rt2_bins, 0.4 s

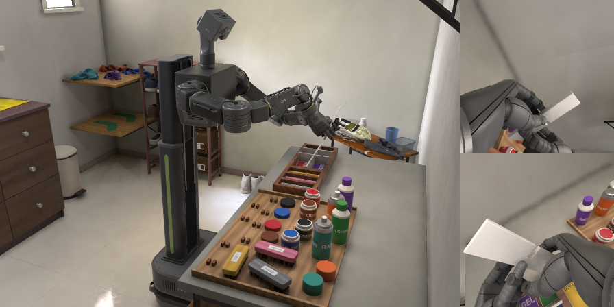R 592 -37 217, 24 74 -63, 64 -61 -47, 44, tips 13 11 104, 20 67 105, 5 68 105, -8 34 55, -18 33 50. L 602 -23 248, 22 -91 35, -91 -5 42, 1, tips 12 -33 105, 20 -46 105, 5 -47 105, -8 -35 47, -18 -35 43. Base. Camera 841 -1594 734, -37 85 -37, 92 39 0

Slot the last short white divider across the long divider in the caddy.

0 130 107 139 128 128 128 118 128 128 128 128 128 128 128 128 128 128 128 128 128 128 128 128 128 128 128 128 128 255 128 128 128 128 128 128 128 128 128 128 128 128 128 128 128 128 128 128
